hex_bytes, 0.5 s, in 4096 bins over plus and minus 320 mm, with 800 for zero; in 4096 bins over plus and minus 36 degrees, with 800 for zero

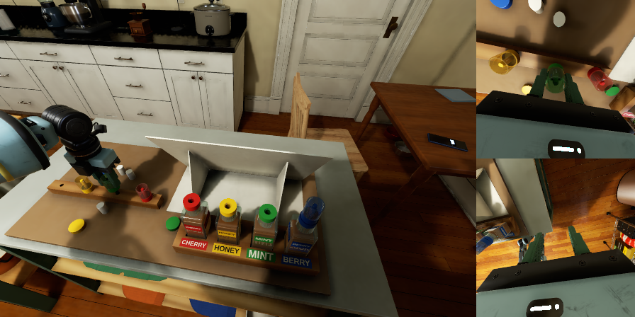R 438 252 202, 0 100 0, 99 0 -16, 49. L -381 470 371, 0 100 -1, 98 0 -19, 33. Base. Head -1 45. Camera 574, 0 71 71, 100 0 0

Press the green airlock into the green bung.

8008008008008008008EC75BA186207FA8087E3D36800800800800800
